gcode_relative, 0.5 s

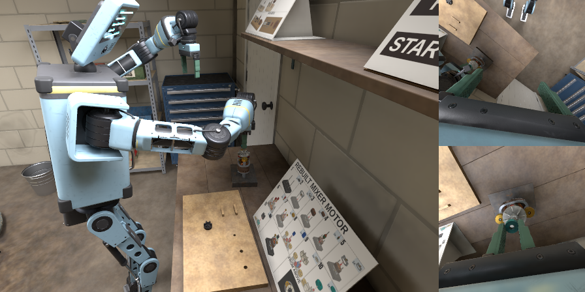R 566 -213 1013, 0 0 -100, 54 84 0, 24. L 432 11 1317, 0 0 -100, 0 100 0, 110. Base. Camera -54 -992 1547, 46 74 -48, 84 -54 -2

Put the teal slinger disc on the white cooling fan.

T1 G91 G1 X3.6 Y4.7 Z-4.9 A0.0 B0.0 C0.0 S13.0
